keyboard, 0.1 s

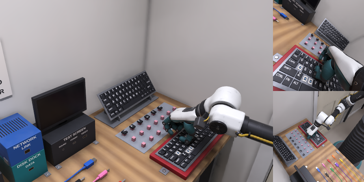R 158 534 641, -7 100 6, -76 -9 64, 13, tips 17 27 106, 18 67 108, 7 44 74, -10 40 66, -21 39 59. Base. Camera 1360, 3 49 87, 100 -5 0

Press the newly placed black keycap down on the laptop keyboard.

> a7 r4 w1
